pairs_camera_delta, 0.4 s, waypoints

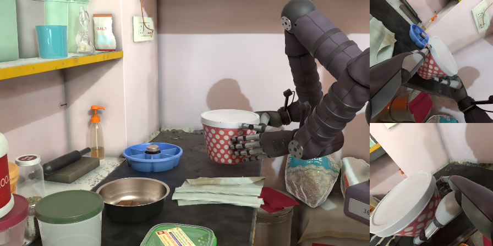R 190 36 1353, -73 54 -42, -58 -18 79, 114, tips 15 -34 132, 21 119 135, 4 120 135, -12 120 130, -29 121 112. L 266 32 1246, 12 -9 99, 96 -23 -13, 31, tips 61 -118 83, 26 -159 110, 3 -170 117, -19 -161 111, -41 -137 96. Camera 439, 0 -97 -23

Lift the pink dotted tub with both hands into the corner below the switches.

R: position x=-31 y=-28 z=+38 rotation rx=+0.0 ry=-1.4 rz=-0.2 thumb thumb_x=+1 thumb_y=-1 thumb_z=+0 index index_x=+2 index_y=-19 index_z=+5 middle middle_x=+0 middle_y=+0 middle_z=+0 ring ring_x=+0 ring_y=+0 ring_z=+0 little little_x=+0 little_y=+0 little_z=-1 | L: position x=-24 y=-34 z=+49 rotation rx=+0.6 ry=+2.9 rz=+0.9 grip=-14 thumb thumb_x=+0 thumb_y=+0 thumb_z=+0 index index_x=+2 index_y=+8 index_z=+8 middle middle_x=+2 middle_y=-1 middle_z=-1 ring ring_x=+0 ring_y=+1 ring_z=+0 little little_x=+0 little_y=+0 little_z=+0
